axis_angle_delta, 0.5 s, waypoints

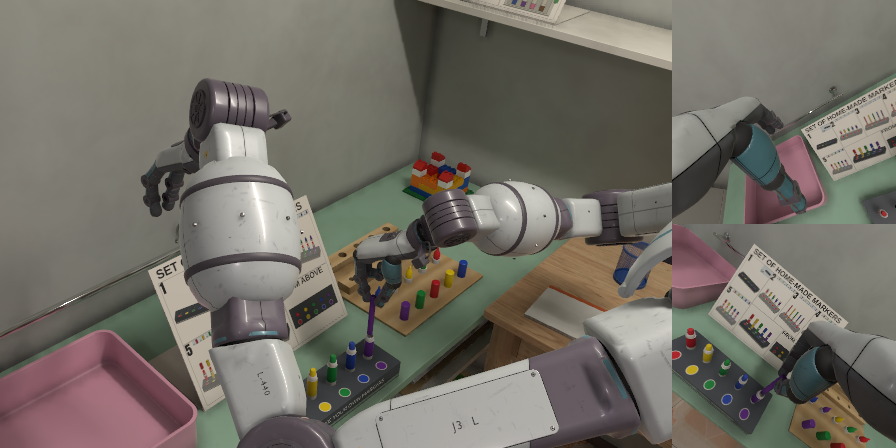R 615 -10 202, 3 0 -100, 99 12 3, 0, tips 22 43 153, 25 70 155, 9 56 79. L 752 316 465, 0 0 -100, -100 0 0, 119, tips 22 14 152, 30 -130 154, 6 -130 154. Base. Camera 22 889 1050, 52 -67 -54, -77 -64 6

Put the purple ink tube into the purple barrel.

right position: -0.1 -0.1 -3.5; gripper: 0.0; thumb: 0.1 1.0 -0.3; index: 0.1 -1.0 -0.3; middle: 0.0 -0.1 0.1
left position: 0.0 0.0 0.0
base: 0.0 0.0 0.0
